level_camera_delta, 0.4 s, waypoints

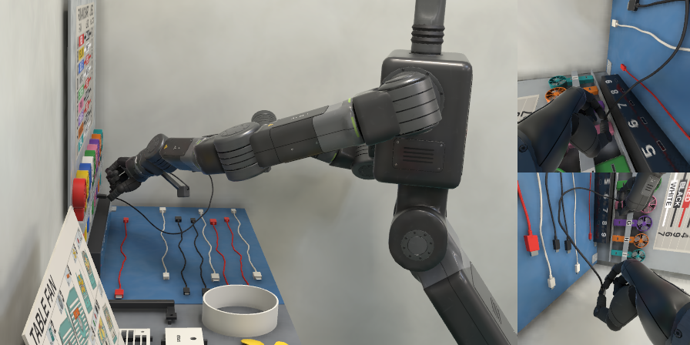R -128 476 2006, -42 64 64, -84 0 -54, 5, tips 19 33 106, 19 60 108, 6 45 63, -10 43 56, -22 42 51. L -337 502 1762, -76 65 -7, 9 0 -100, 0, tips 18 -36 106, 19 -55 107, 6 -43 74, -10 -40 66, -21 -39 60. Base. Camera 601, 1 23 97, 100 -6 0

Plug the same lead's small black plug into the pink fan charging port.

R500500500500500500495t502511494i502489494m500500500r500500500l500500500 L496499499t499499501i499498501m500500499r500500500l500500500 B500500500
